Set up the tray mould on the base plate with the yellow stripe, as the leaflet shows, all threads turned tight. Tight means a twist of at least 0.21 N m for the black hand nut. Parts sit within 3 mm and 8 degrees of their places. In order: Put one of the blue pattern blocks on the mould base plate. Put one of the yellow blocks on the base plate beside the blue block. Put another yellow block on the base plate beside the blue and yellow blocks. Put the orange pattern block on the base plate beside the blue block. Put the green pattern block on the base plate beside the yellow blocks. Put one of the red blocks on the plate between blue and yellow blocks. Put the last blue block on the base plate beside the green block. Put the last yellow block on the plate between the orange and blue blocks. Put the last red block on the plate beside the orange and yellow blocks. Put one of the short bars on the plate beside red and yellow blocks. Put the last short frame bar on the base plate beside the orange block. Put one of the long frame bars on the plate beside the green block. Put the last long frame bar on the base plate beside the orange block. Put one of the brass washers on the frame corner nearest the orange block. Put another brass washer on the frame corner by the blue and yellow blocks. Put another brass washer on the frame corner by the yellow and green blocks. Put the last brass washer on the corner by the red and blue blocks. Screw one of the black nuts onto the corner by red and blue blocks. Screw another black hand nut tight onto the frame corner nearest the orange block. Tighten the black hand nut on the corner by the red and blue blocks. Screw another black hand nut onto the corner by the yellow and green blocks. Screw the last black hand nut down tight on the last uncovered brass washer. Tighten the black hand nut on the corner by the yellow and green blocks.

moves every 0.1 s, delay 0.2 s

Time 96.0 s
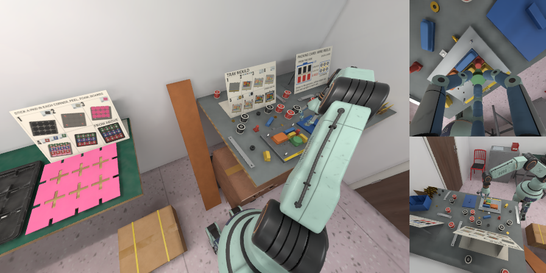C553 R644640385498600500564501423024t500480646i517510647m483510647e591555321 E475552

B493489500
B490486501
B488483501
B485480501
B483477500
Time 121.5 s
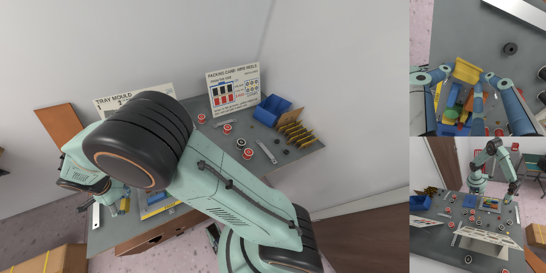C553 R412652287500600500466500594034t500446647i508506648m492506648e479536275 E475552

R520494507499453500500
R520499507500453499500
R520503507500452499500
R519506506499452500500
R515508505499458500500
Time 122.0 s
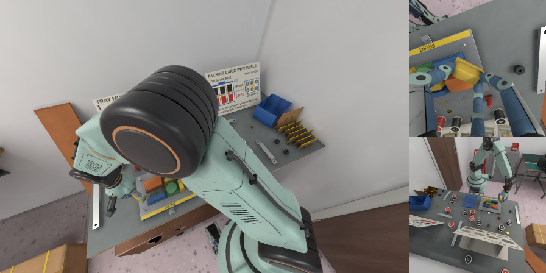C553 R423648291500600500405500532034t500446647i508506648m492506648e487529276 E475552

R511510504500464500500
R507510502500472499500
R504509501500482499500
R502505500500491500500
hold
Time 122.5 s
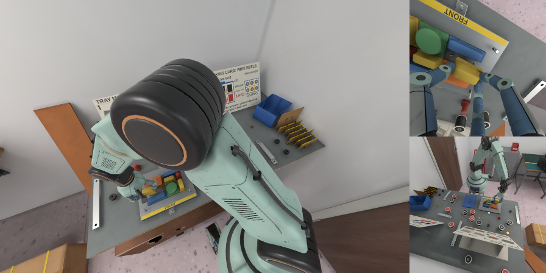C553 R429652293501600499406500466034t500446647i508506648m492506648e489528278 E475552

hold
R499500500
hold
hold
hold
R501501500
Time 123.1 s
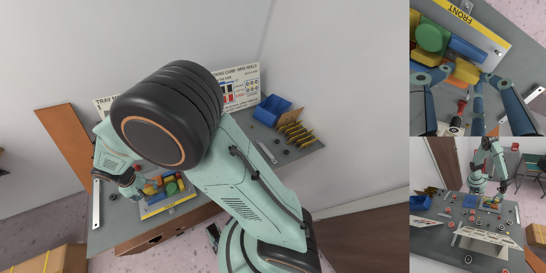C553 R430653293500600500408500461034t500446647i508506648m492506648e489528279 E475552

R501503500501500501500
R501504500
R501505499501500501500
R501505500
R501505500500500501500
R501505500
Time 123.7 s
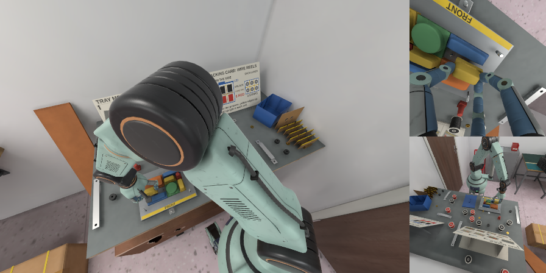C553 R430656293499600501408499461034t500446647i508506648m492506648e488529279 E475552

R500505500
R500504500
R500504500
R500505500
R500505500
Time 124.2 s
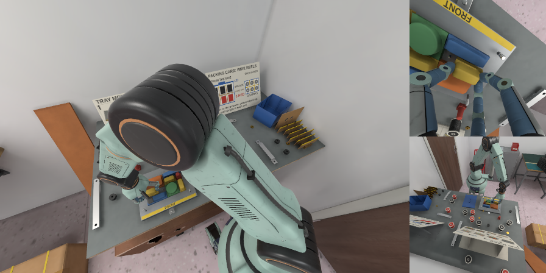C553 R430658293498600501408498461034t500446647i508506648m492506648e487530279 E475552

R500504500
R500504500
R500504500
R500504500
hold
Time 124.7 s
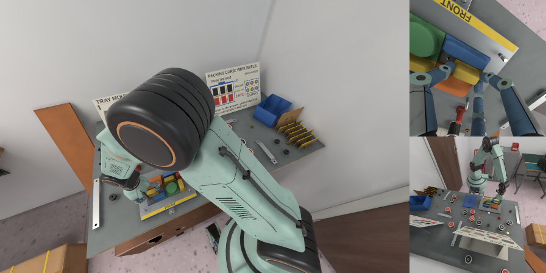C553 R430661293498600501408499461034t500446647i508506648m492506648e486531280 E475552

R500501500
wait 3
Rt500490499i503502500m496500500
Rm495499500
Rt500491499m495498500
Rt500495500i501501500m497501500
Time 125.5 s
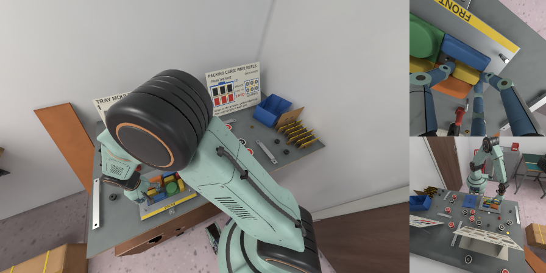C553 R430662293498600501408498461035t500444647i508506648m491506648e485532280 E475552

Rt500498500i501500499m499502499
Rt500499501i501499499m501502499
Rm502501499
hold
hold
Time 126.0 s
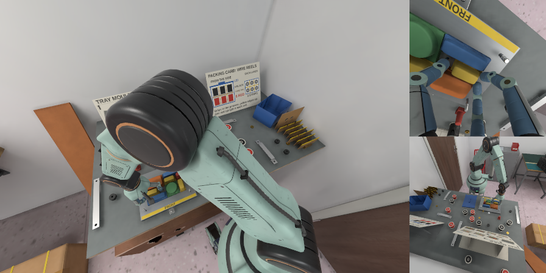C553 R430662293498600501408499461046t500435647i511507647m488507647e485532280 E475552

R499492502500501500500t500519500i508505500m492504500
R496484506500503500500
R489480517500505500500t500515500
R482480527500507500500t500498500i500500499m500500499
R475483536500508499500t500500499i494496497m506497497
R471488543500509499500t500506499i501500500m499501500
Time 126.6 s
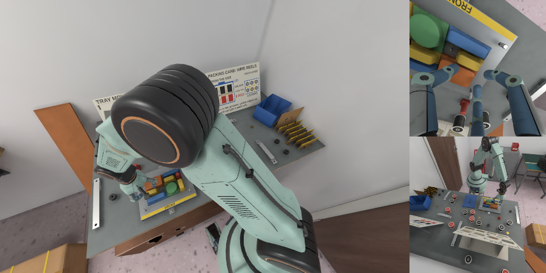C553 R427655298498600501406498466044t500453647i519511647m481511647e487530280 E475552

R471494545500509500500t500512500
R470498545500509500500t500512500
R472503541500508500500t500512500
R477507534501508500500t500512500i501501500
R484510525501507500500t500512500
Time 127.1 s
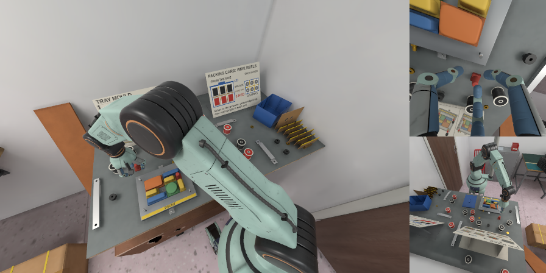C553 R412650321500600500402500483038t500463647i519511646m481511646e481541289 E475552

R490511514500505500500t500501500i497498499m504498499
R496507506t500503498i492495497m508495497
R499503502t500502499i498499499m502499499
Rt500507498i496498498m503498498
Rt500509498i494497497m506497497
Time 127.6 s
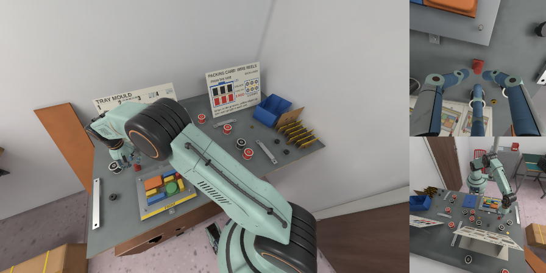C553 R406654331500600500400500492024t500474646i515508645m485508645e475553295 E475552

Rt500508497i492495496m508496496
Rt500497502i507504503m493504503
hold
Rt500495503m491505504
R500501500
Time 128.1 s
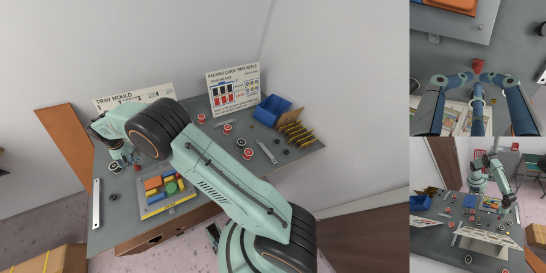C553 R406654331500600500400500492018t500480645i513508644m486508644e475553295 E475552

R501505499500499500500
R502510498500498500500
R502514498500498500500
R501516499
R500514500
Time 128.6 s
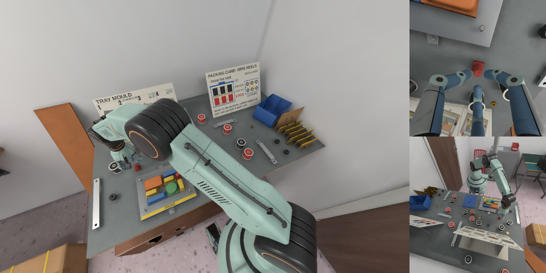C553 R406657330500600500401500490029t500477647i519511646m481511647e475554295 E475552

R500510500
R500505500
hold
hold
hold
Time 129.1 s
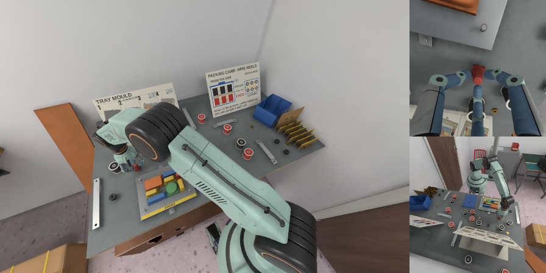C553 R406663330500600500401500489029t500477647i519511646m480511647e473556296 E475552

hold
Rt500512500i490494500m510494500
Rt500503499i496498499m504498499
Rt500504500i497498500m503498500
Rt500501499i499499499m502499499
Rt500506499i494497498m506496498
Rt500509497i489494495m511494495
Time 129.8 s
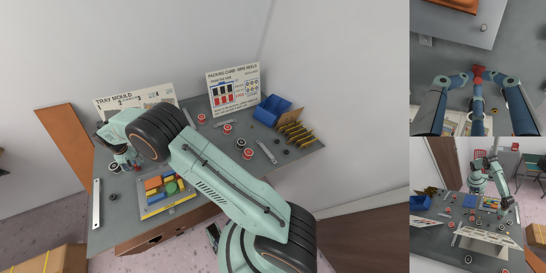C553 R406663330500600500401500489018t500483647i515508646m485509647e473556296 E475552

Rt500510495i487493493m513493493
hold
hold
Rt500509496
Ri489493494
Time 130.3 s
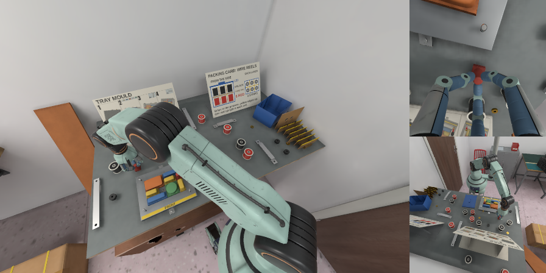C553 R406663330500600500401500489013t500486646i513508646m487508646e473556296 E475552

hold
hold
R501491499
R503481498
R510471493
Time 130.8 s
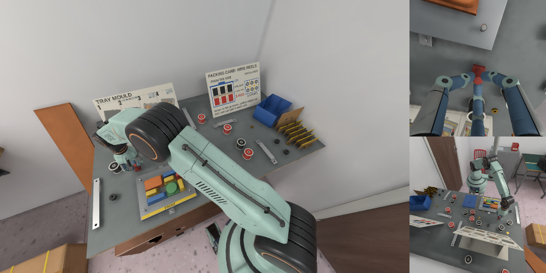C553 R406662330500600500401500489013t500486646i513507646m487508646e473556296 E475552

R518467486
R528466479500499500500
R536470473
R540477470500499499500
R543485468
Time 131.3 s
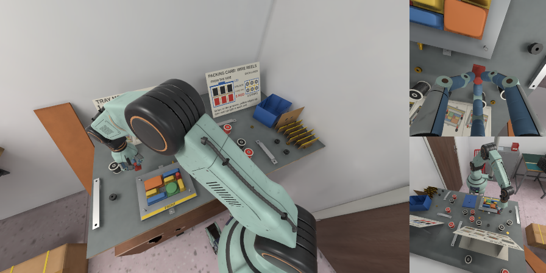C553 R416646323499600501401499488013t500486646i513507646m487508646e482541291 E475552

R544493467
R545499467
R540508470499499499500
R532516476
R520519486
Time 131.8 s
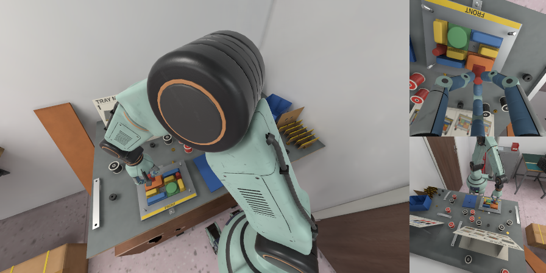C553 R439641305499600501401499488013t500486646i513507646m487508646e499522281 E475552

R509518493
R503511497
R501504499
hold
hold
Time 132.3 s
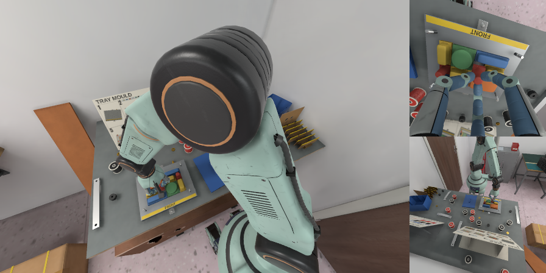C553 R447649299500600500401500487013t500486646i513507646m487508646e501521280 E475552

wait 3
R500501500
R499503501
R499505501
R499505501
R500505501
R500505501
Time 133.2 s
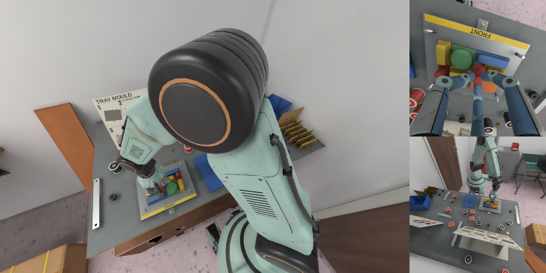C553 R446651300500600500401500487013t500486646i513507646m487508646e500522280 E475552

R500505501
R499505500
R499505500
R500505500
R501505500
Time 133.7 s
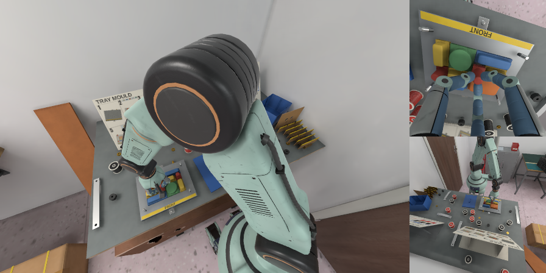C553 R446653300500600500401500487013t500486646i513507646m487508646e498523281 E475552

R501505500
R500504500
R499504500m511493494
R500504500
R500504500
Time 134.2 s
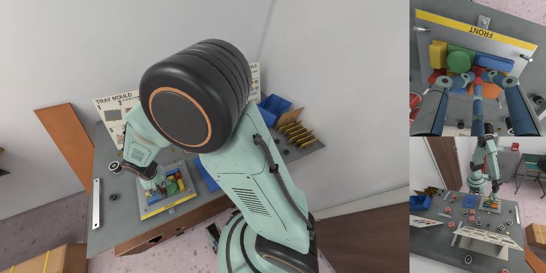C553 R446656300500600500401500487013t500486646i513507646m487508646e496524282 E475552

R500503500
hold
hold
hold
Rt500505498i494497497m506496497
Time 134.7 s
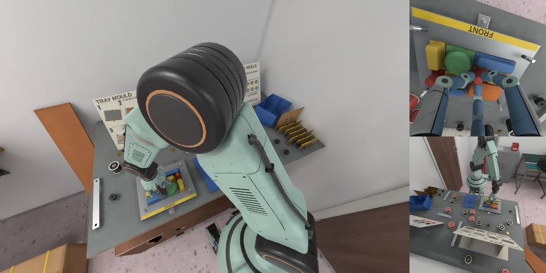C553 R446658300500600500401500487013t500486646i513507646m487507646e495525283 E475552

Rt500501500i499500500m501500500
Rt500498500i502501500m498501500
Rt500497500i503502500m497502500
hold
Rt500498500
Rt500498500
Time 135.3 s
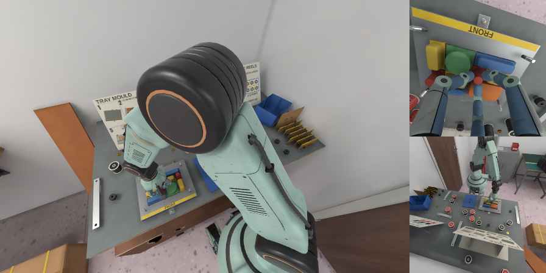C553 R446658300500600500401500487018t500483646i515509646m485509646e495525283 E475552

Ri501500500m499500500
hold
Rt500499500
Rm499501500
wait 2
R504492501500503500500t500488500i511507500m490506500
R510483504500509500500t500476500i521512500m480512500
R525479510500521501500t500467500i529517500m471517500
R540478516500532500500t500472500i526515500m474515500
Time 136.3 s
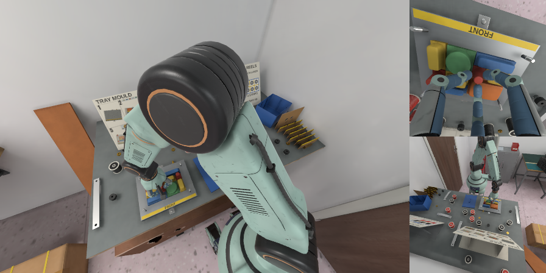C553 R447656300500600500401500489029t500477647i519511646m480511646e497524282 E475552

R550478521500536500500
R555479522500534500500
R556481522500532499500
R557482523500531499500
R557484523500530499500t500499500
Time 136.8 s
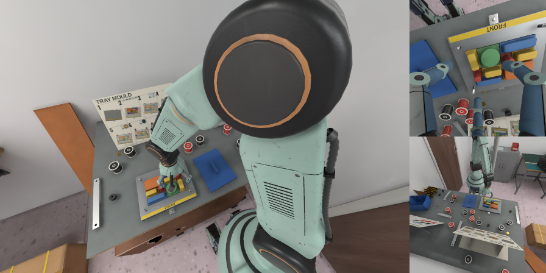C553 R468645309499600500409499541103t500440647i551529647m449530647e516514280 E475552

R557485523500529499500
R557487523500528499500m499500500
R558487524500528498500
R557489524500528498500
R559490524500529499500
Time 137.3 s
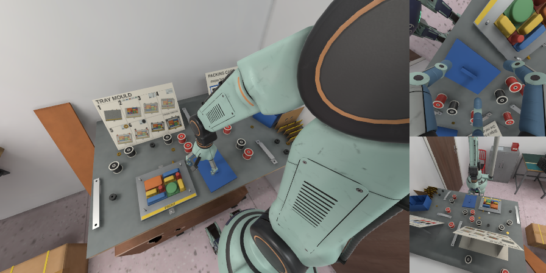C553 R500636321498600500446499584105t500439647i552530647m448530647e533508273 E475552

R558492524500528499500
R559494525500528498500
R559497525500529498500
R560499526500530498500
R561503526500530498500
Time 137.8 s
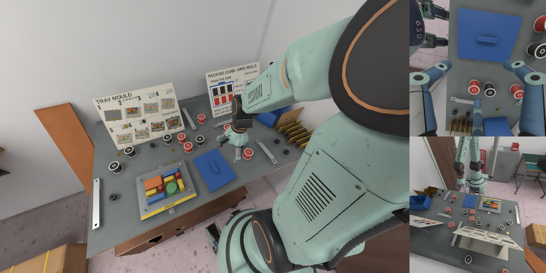C553 R532631334498600500496500600105t500439647i552530647m447530647e538507272 E475552

R561507525500531498500
R559513525500532499500
R557519524500533499500
R553529522500534498500
R546537520500532498500
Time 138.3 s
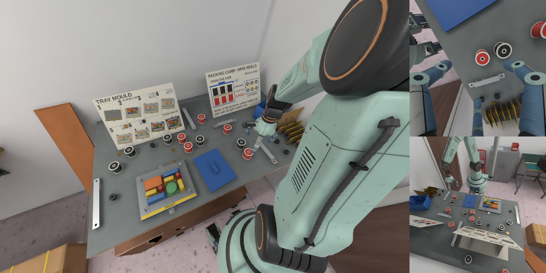C553 R565633347498600500552501585105t500439647i552530647m447530647e545512286 E475552

R535545516501529498500
R523547510501523499500
R512540505501514499500
R505529502501505499500
R501516501
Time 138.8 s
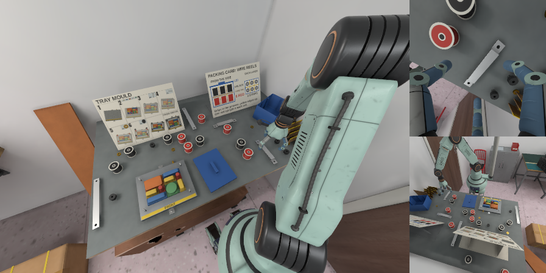C553 R587654355499600500590501544105t500439647i552530647m447530647e559524307 E475552

hold
hold
R500500500500500500500
Rt500509501i501501500m499501500
Rt500510501
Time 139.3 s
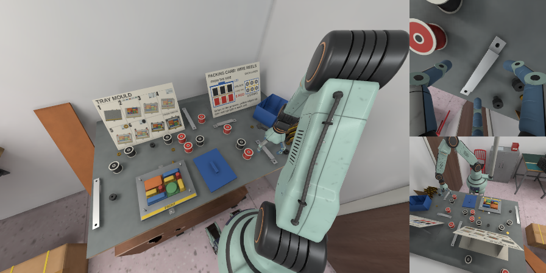C553 R588661356500600500592500540105t500439647i552530647m447530647e562529311 E475552

Rt500510501
Rt500510500
Rt500510500
Rt500509499
Rt500508500
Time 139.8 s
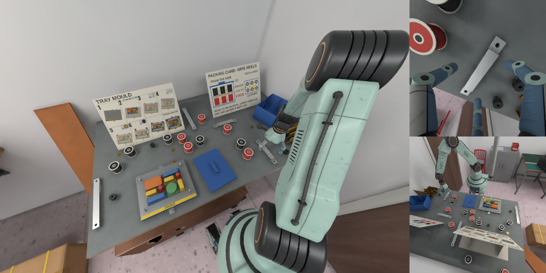C553 R588661356499600500592500540098t500452648i553531647m447531647e562529311 E475552

Rt500507500
Rt500507500
Rt500507500
Rt500507499
Rt500507499
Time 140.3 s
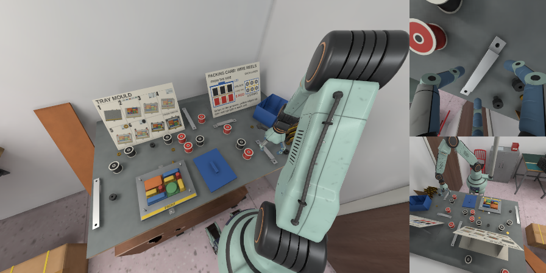C553 R588661356499600500592500540089t500465648i553531647m447531647e562529311 E475552

Rt500506499
hold
hold
hold
hold
